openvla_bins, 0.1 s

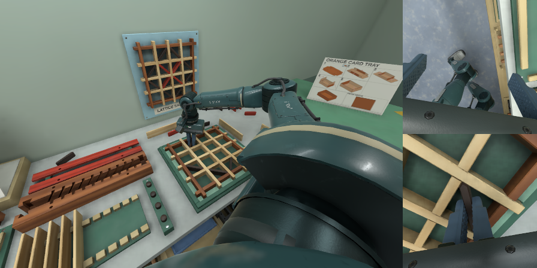R -45 41 697, 0 79 61, -98 -12 16, 9. L -463 400 54, 0 79 62, -11 -61 78, 110. Base. Head -50 38. Camera 495, 0 -79 -62

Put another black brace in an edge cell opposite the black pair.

128 129 129 128 128 128 0 128 128 128 128 128 128 255 128 128 128 128 128
